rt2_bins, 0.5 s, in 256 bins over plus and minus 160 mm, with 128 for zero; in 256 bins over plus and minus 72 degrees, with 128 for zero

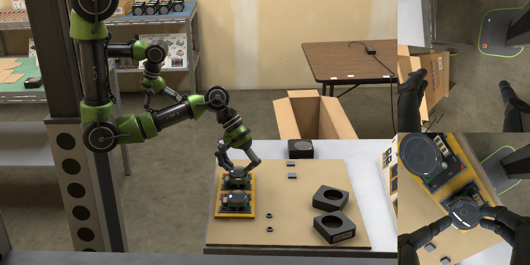R 423 -150 995, 0 0 -100, -87 49 0, 43, tips 0 -27 129, 12 34 133, -12 33 133. L 136 220 1031, 34 0 -94, -94 0 -34, 126, tips 0 75 145, 12 -74 147, -12 -74 147. Base. Camera 489 -1396 1762, -13 88 -45, 99 11 -6

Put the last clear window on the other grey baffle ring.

0 129 127 126 128 128 128 197 128 128 128 128 128 128 128 128 128 128 128 128 128 128 128 0 128 128 128 128 128 128 128 128 128 128 128 128
